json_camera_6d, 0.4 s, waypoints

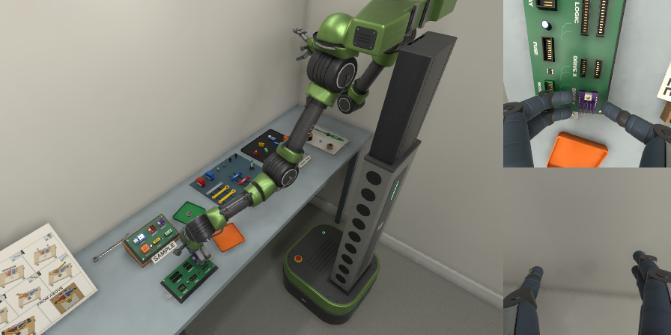R 248 -661 1697, -57 -36 74, -13 -85 -51, 126, tips 0 -75 146, 12 74 147, -12 74 147. L -211 343 1207, 4 77 64, -75 -40 53, 36, tips 0 27 129, 12 -26 131, -12 -27 131. Base. Camera 1077, -1 -76 -65
{"right": {"position": [0.248, -0.661, 1.697], "rotation": [-0.809, 0.392, -0.437, -0.134, -0.848, -0.513], "gripper": 0.126, "thumb": [0.000, -0.075, 0.146], "index": [0.012, 0.074, 0.147], "middle": [-0.012, 0.074, 0.147]}, "left": {"position": [-0.211, 0.343, 1.207], "rotation": [-0.659, 0.499, -0.563, -0.751, -0.399, 0.526], "gripper": 0.036, "thumb": [0.000, 0.027, 0.129], "index": [0.012, -0.026, 0.131], "middle": [-0.012, -0.027, 0.131]}, "base": [0.000, 0.000, 0.000]}

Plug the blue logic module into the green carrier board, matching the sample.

{"right": {"position": [0.248, -0.661, 1.697], "rotation": [-0.809, 0.391, -0.438, -0.132, -0.849, -0.512], "gripper": 0.126, "thumb": [0.000, -0.075, 0.146], "index": [0.012, 0.074, 0.147], "middle": [-0.012, 0.074, 0.147]}, "left": {"position": [-0.165, 0.214, 1.247], "rotation": [-0.810, 0.393, -0.435, -0.586, -0.505, 0.634], "gripper": 0.036, "thumb": [0.000, 0.027, 0.130], "index": [0.012, -0.026, 0.131], "middle": [-0.012, -0.027, 0.130]}, "base": [0.000, 0.000, 0.000]}
